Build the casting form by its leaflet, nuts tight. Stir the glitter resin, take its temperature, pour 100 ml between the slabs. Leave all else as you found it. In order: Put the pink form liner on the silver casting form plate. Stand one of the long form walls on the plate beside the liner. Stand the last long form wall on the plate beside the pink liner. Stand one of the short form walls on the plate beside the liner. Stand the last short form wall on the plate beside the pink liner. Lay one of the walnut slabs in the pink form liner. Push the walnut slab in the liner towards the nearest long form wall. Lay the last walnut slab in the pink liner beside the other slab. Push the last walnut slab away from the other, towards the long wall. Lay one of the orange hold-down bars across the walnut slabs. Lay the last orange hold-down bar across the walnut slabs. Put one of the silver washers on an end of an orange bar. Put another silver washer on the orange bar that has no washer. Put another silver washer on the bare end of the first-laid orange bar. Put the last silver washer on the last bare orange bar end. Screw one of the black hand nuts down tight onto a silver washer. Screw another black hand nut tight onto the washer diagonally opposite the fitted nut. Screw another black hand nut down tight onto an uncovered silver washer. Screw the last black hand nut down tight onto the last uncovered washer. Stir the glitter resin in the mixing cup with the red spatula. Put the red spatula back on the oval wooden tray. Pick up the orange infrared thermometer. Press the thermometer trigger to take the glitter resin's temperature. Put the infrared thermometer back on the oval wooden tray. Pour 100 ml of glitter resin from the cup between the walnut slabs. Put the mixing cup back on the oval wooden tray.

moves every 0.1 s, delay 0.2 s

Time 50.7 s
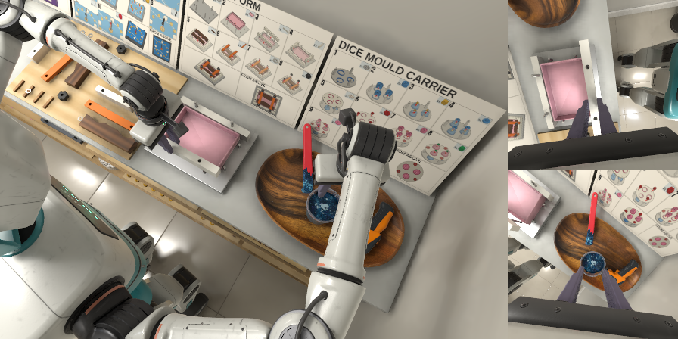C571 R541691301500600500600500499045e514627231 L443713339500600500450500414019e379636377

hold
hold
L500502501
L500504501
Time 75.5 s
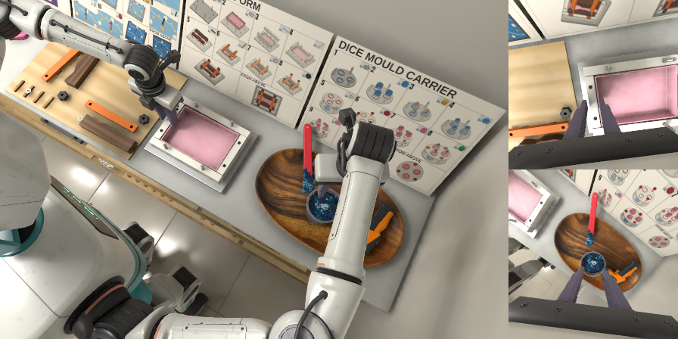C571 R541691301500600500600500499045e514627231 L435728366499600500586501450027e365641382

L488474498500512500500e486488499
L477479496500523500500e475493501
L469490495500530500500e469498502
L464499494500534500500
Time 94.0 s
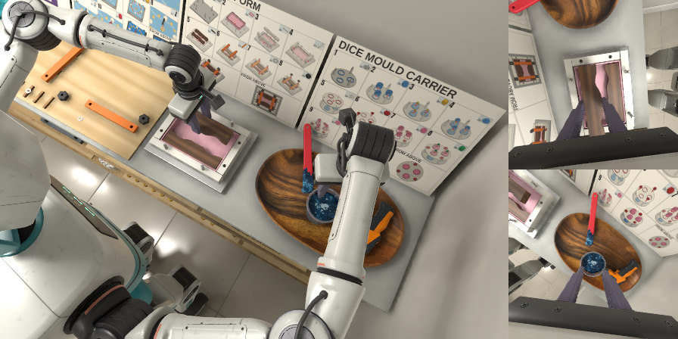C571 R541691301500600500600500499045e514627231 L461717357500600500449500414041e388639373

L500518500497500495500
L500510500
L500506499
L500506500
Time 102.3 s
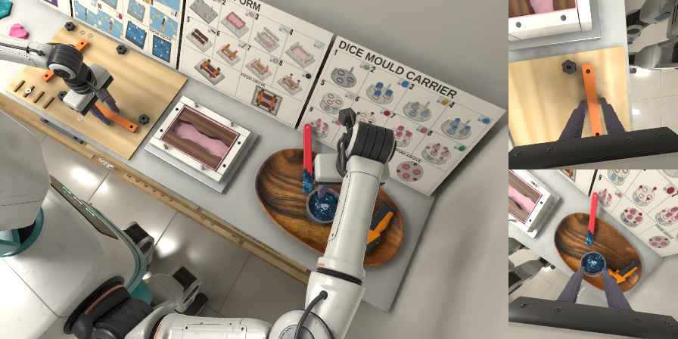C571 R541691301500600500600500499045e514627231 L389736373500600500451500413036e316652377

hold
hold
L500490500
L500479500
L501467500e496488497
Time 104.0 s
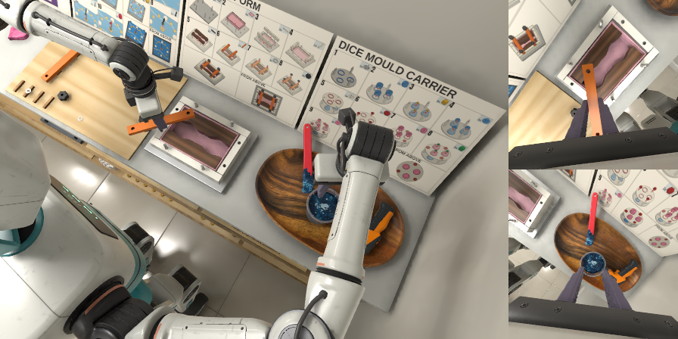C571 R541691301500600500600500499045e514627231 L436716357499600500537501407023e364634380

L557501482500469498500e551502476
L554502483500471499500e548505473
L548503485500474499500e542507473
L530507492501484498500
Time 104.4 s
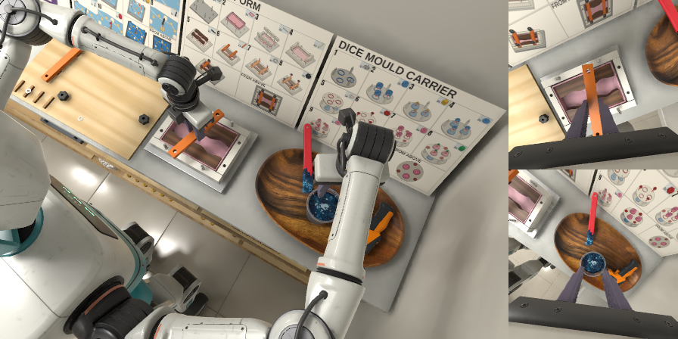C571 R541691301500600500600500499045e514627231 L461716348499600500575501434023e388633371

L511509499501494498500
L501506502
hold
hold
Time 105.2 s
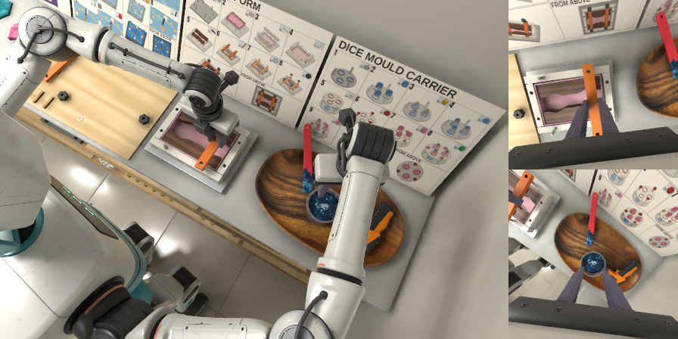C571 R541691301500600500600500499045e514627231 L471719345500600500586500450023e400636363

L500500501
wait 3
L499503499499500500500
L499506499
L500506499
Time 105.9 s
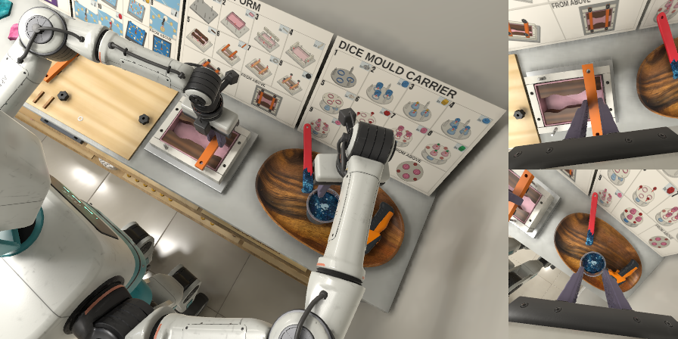C571 R541691301500600500600500499045e514627231 L471719345500600500586500450023e400636363

L500504499
L500504500
L500504500
hold
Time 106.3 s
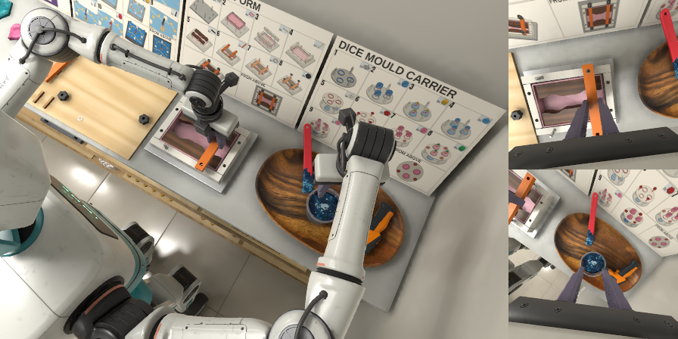C571 R541691301500600500600500499045e514627231 L471721345500600500586500450023e400637364

hold
hold
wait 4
L501507500
L501514500
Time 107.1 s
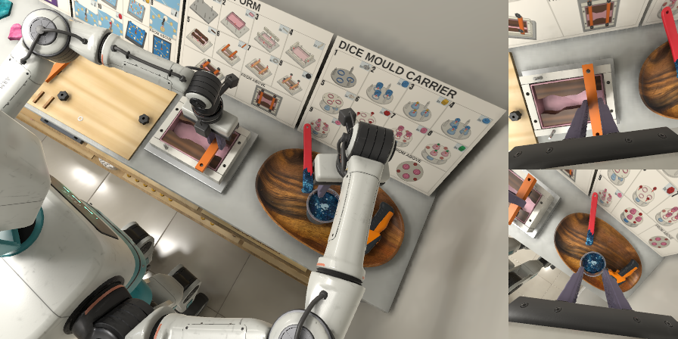C571 R541691301500600500600500499045e514627231 L471722345500600500586500450023e400638364

L500514499
L499509499
hold
hold
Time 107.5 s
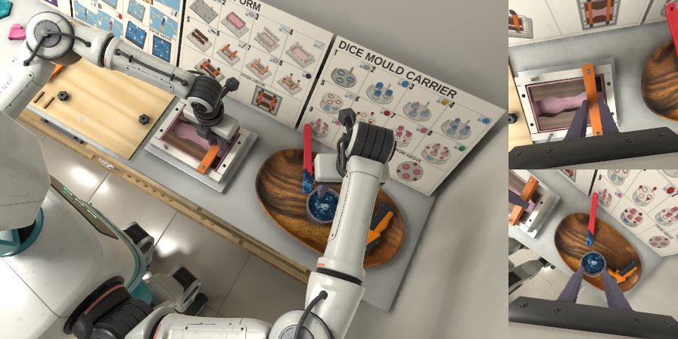C571 R541691301500600500600500499045e514627231 L471726345501600501586500449023e401640364

L499504500
L499503500
hold
L498503500
L500503499
L501503499
L501502499499500501500
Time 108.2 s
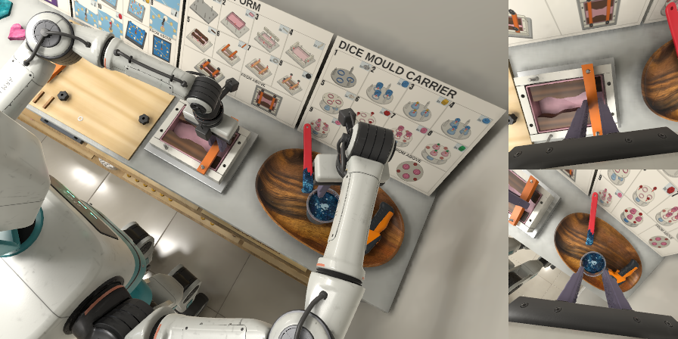C571 R541691301500600500600500499045e514627231 L471726345501600500586499449023e401640364

L500501500
L499501499
hold
L500501500
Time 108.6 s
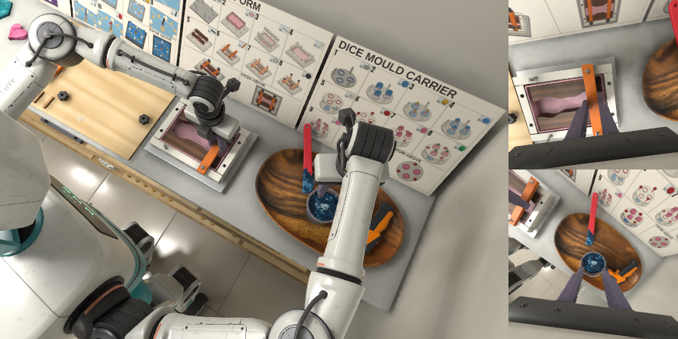C571 R541691301500600500600500499045e514627231 L471727345499600499586500449023e401641364

L501501501
hold
L500501500
hold
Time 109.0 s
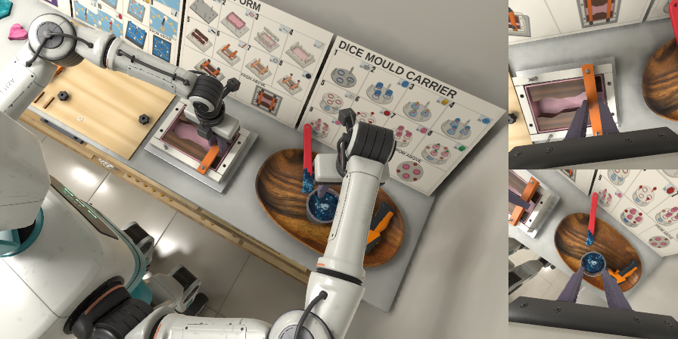C571 R541691301500600500600500499045e514627231 L471727345499600499586500449023e401641364

L500503500
hold
hold
hold
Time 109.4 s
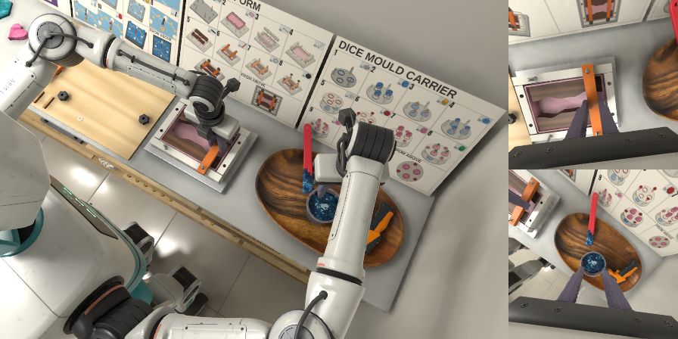C571 R541691301500600500600500499045e514627231 L471727344499600498586500449023e401641364

L500501500501500499511
L500499500
L500491500e499491498
L499481502
L490476507
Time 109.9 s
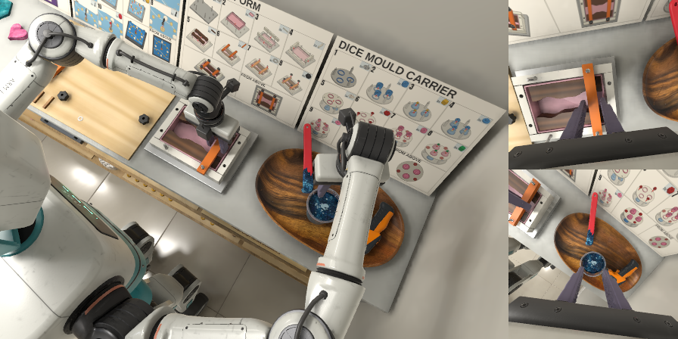C571 R541691301500600500600500499045e514627231 L471727344500600499586500449034e401641364

L478477514
L465486522500501500500
L454496528500501501503e456490523
L449502531500501501500e452493522
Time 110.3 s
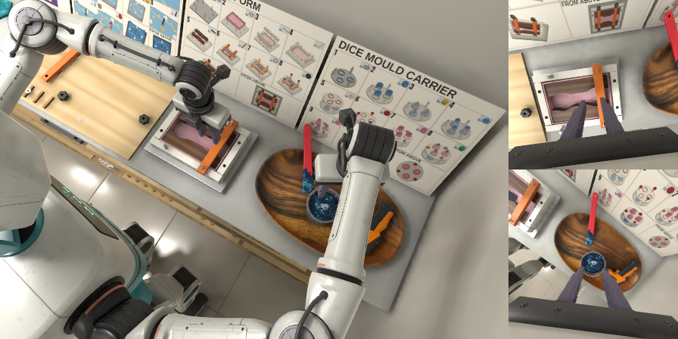C571 R541691301500600500600500499045e514627231 L465717349500600499586499449034e395635367

L449502531e449496520
L449502531500502501500e449500517
L450502532e449502513
L449503532500501501500e449504509
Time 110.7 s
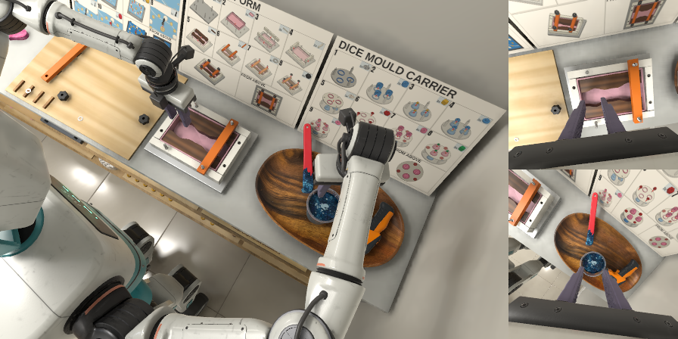C571 R541691301500600500600500499045e514627231 L443717362501600499585499448037e374632377

L449502531500501501500
L449502531500501501500
L450502531501501501500
L450502531500501501500e450509494
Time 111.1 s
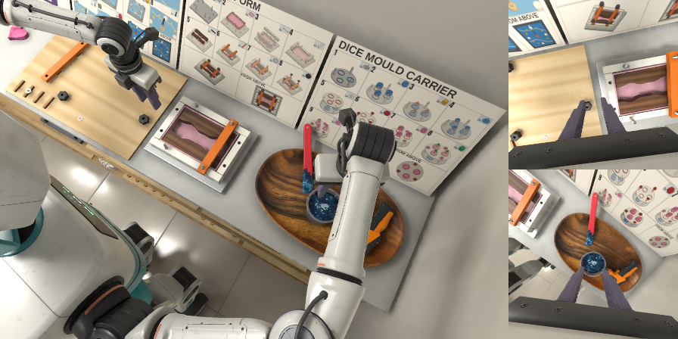C571 R541691301500600500600500499045e514627231 L421718376500600499584499446037e350634381

L450502531500501501500
L450502531501502501500
L450502531
L449502532500501501500
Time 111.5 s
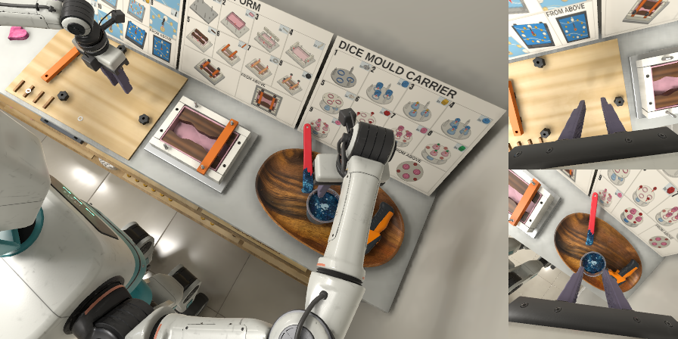C571 R541691301500600500600500499045e514627231 L399719390500600499583499444037e328639379

L449502532500501501500
L450502532501501501500
L450501532501501501500
L450501531
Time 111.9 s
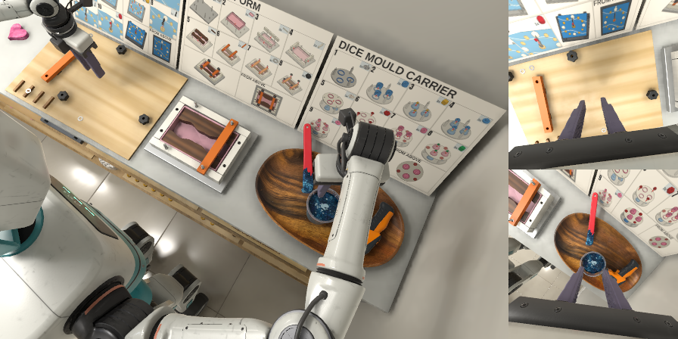C571 R541691301500600500600500499045e514627231 L377720404501600499582499442037e310648373

L450503531501501501500
L452505530501502501500
L458508526
L474514516
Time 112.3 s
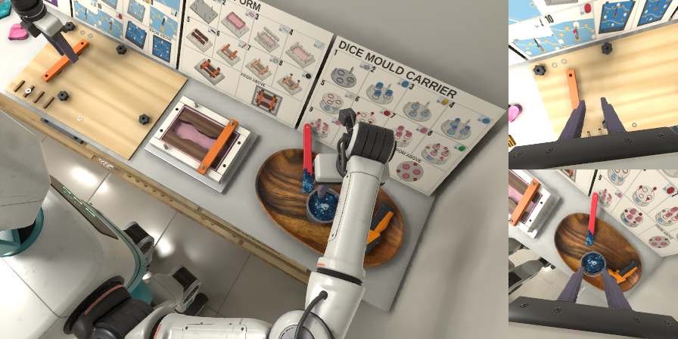C571 R541691301500600500600500499045e514627231 L355721417501600500581500441037e300655367

L491518507
L499513502
hold
L500500500500500500500
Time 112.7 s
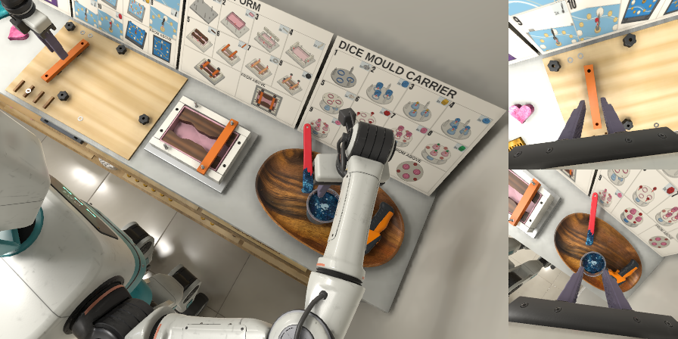C571 R541691301500600500600500499045e514627231 L346727423500600500580500440037e298657365

hold
hold
L501511500
L501521500
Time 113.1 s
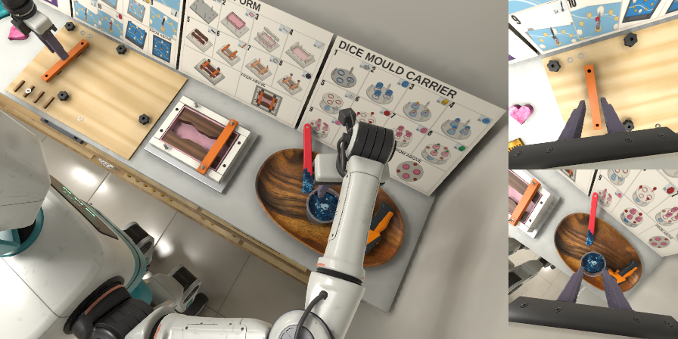C571 R541691301500600500600500499045e514627231 L346728423500600500580500440037e298657365

L500521500
L500514500
L500507500
hold
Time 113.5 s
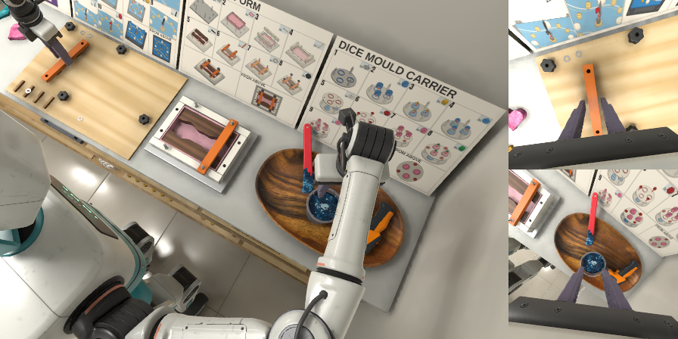C571 R541691301500600500600500499045e514627231 L346735423500600500580500440037e299657366

hold
L500500500500500500463
hold
hold
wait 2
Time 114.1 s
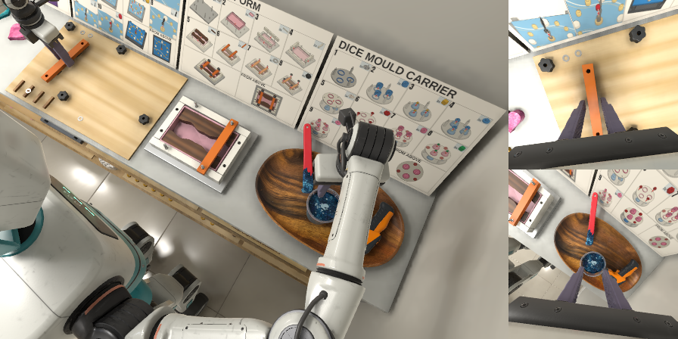C571 R541691301500600500600500499045e514627231 L346736423500600500580500440033e299658366

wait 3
L500489500
L501478500
L501466499
L504460497
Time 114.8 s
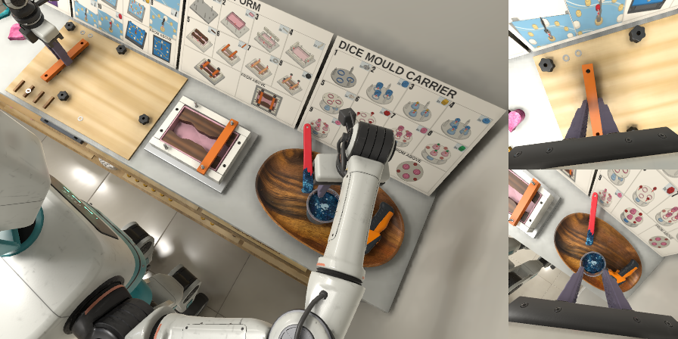C571 R541691301500600500600500499045e514627231 L346734423500600500580500440023e298658365

L517464489
L533474480500499500500
L544486473
L550496469499499500500e516487512
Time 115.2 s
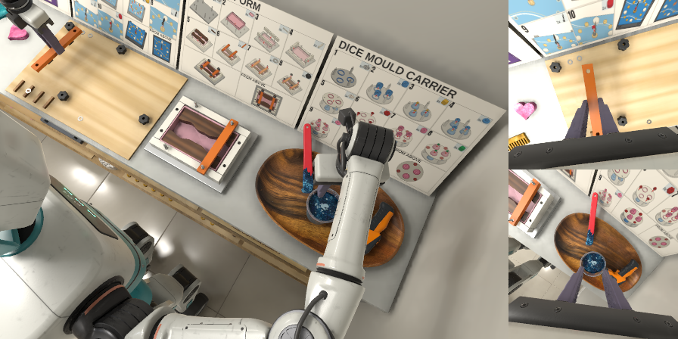C571 R541691301500600500600500499045e514627231 L349719421500600500580500440023e298656365

L552500468499498500500e520484514
L552500468e523485515
L552500467499498499500e528484516
L553500467499498499500
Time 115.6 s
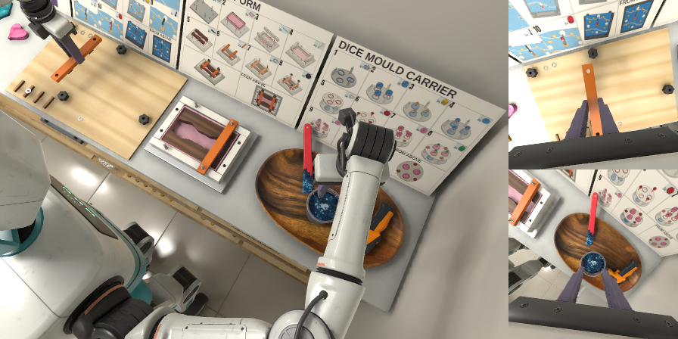C571 R541691301500600500600500499045e514627231 L370715408499600501582501442023e305651370

L553500467500498499500
L553501467
L553500468499499499500e545485513
L553500467499498499500e549485510
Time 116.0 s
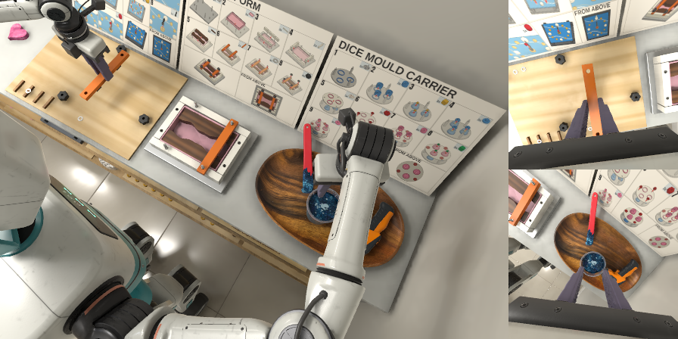C571 R541691301500600500600500499045e514627231 L392715393499600501583501445023e320644378

L553500468500498499500e551487507
L553500468500498499500e553490504
L553500468e554492500
L553500468499499499500e554495496
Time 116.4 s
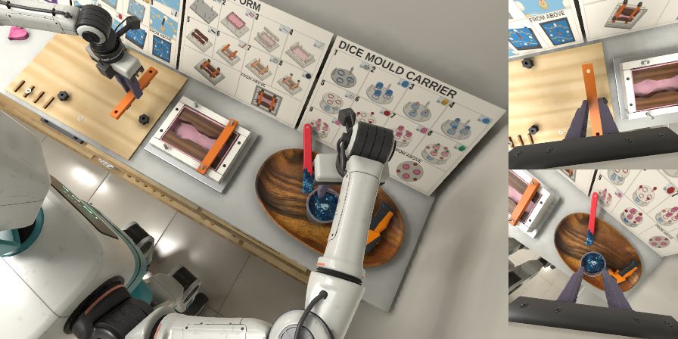C571 R541691301500600500600500499045e514627231 L415716379499600501584501447023e341638382

L550501469500498499500e552496492
L545503472e546498490
L527506483e529502493
L510508494e509505499
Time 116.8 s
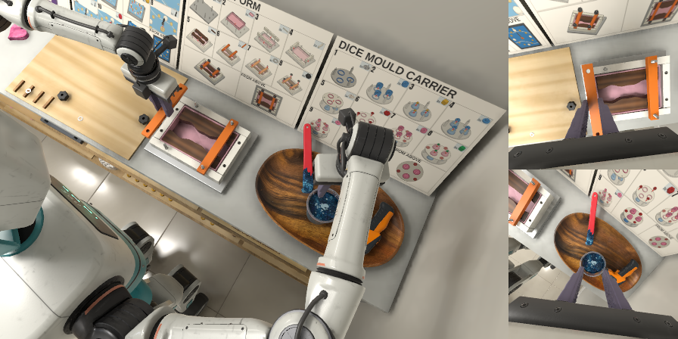C571 R541691301500600500600500499045e514627231 L438716365499600500586501449023e366635380

L501506500e499502501
hold
hold
hold
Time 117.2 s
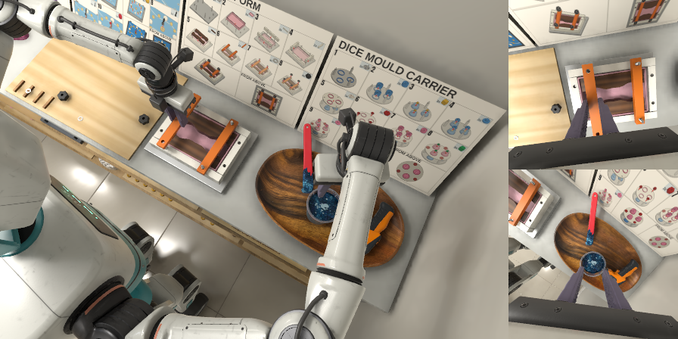C571 R541691301500600500600500499045e514627231 L445719360500600500586501449023e374636378

L499503501499500500500
L499506502
L500506501499499499500
L500504501
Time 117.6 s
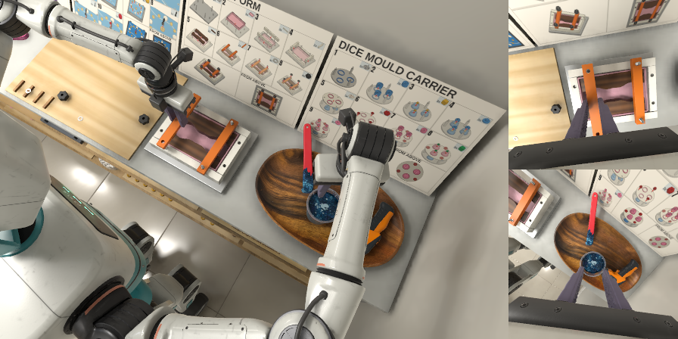C571 R541691301500600500600500499045e514627231 L445719360500600500586500449023e373636379

L500504500500500500500
L500504500
L500504500
hold
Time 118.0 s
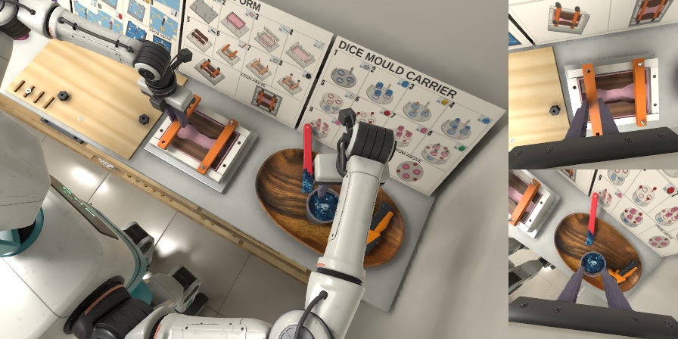C571 R541691301500600500600500499045e514627231 L444721361501600499586499450023e373637379

hold
L500507500
L500514500
L500513500
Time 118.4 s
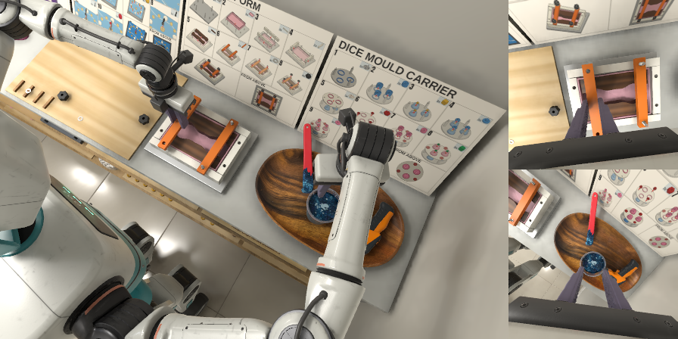C571 R541691301500600500600500499045e514627231 L444722361500600499586499450023e373638379

L500508500
hold
hold
hold
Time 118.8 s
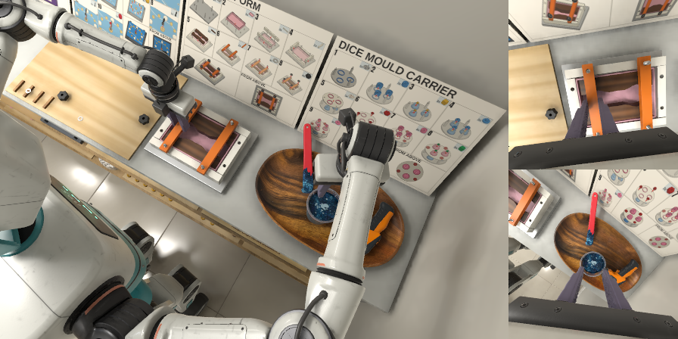C571 R541691301500600500600500499045e514627231 L444727361500600499586499449023e374640380

L500500500500500500511
hold
hold
hold
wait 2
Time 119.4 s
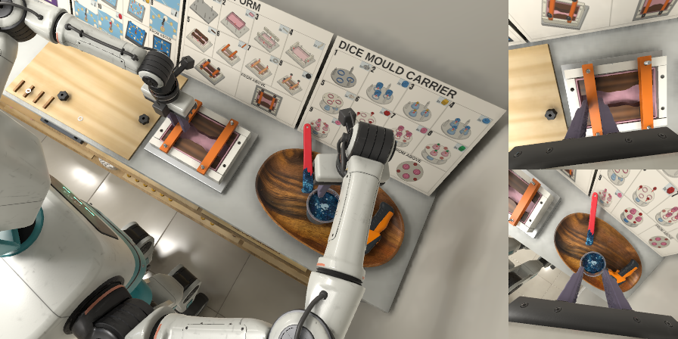C571 R541691301500600500600500499045e514627231 L444727361501600499586499449033e374640380

L500495500
L500486500
L494478501500500500489
L483474502
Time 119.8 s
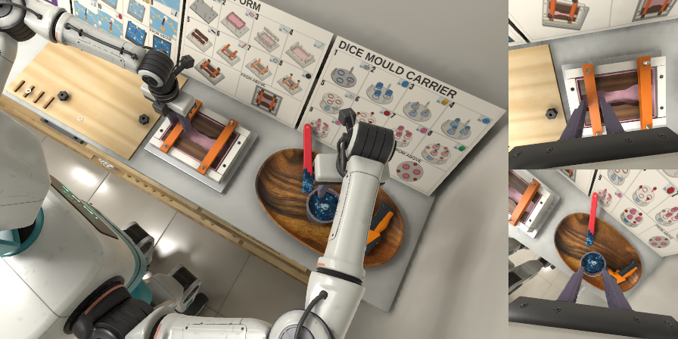C571 R541691301500600500600500499045e514627231 L444726361500600499586499450034e374640380

L468481504e467488504
L453493507e453494506
L444501508e445500505
L441504508
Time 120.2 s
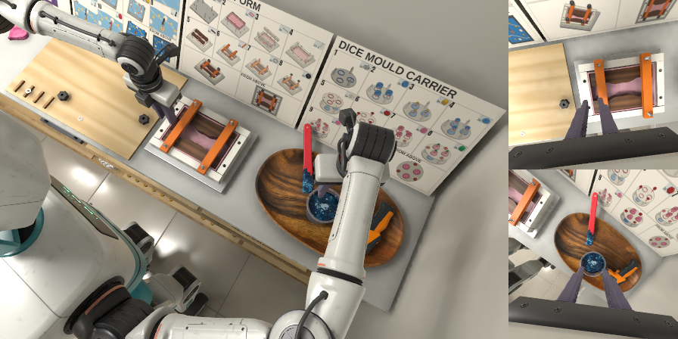C571 R541691301500600500600500499045e514627231 L434717362501600500586499449023e365635381

L441504508500499501500
L441504508
L441504508
L441504509
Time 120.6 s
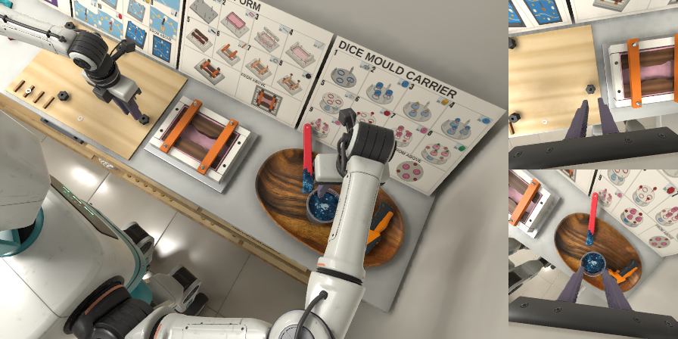C571 R541691301500600500600500499045e514627231 L409718366501600500587499450023e339638382

L441504508
L440504508
L443508508501500502500
L449514507
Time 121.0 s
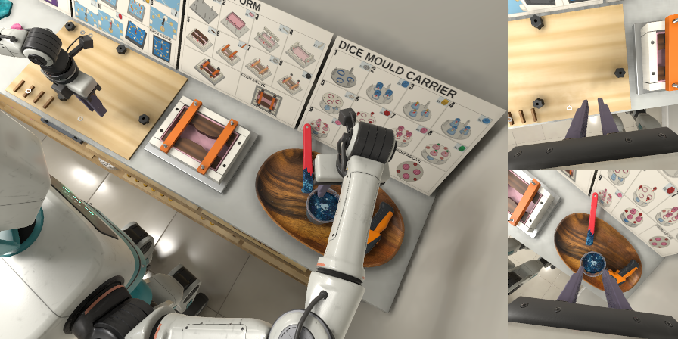C571 R541691301500600500600500499045e514627231 L384720369502600499587498450023e311648374

L464520505
L482527503
L494525502
L498512501
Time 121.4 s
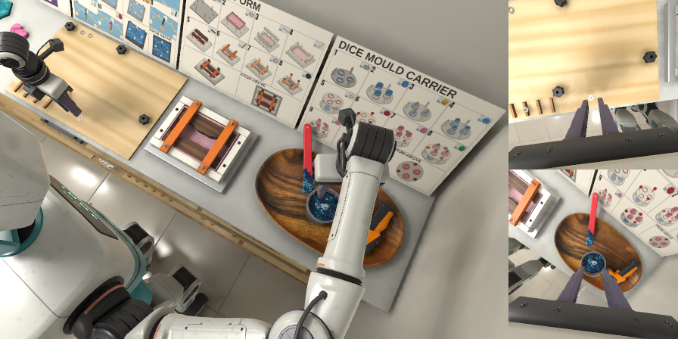C571 R541691301500600500600500499045e514627231 L365727372501600500587499450023e291662358

hold
hold
L500509500
L500518500
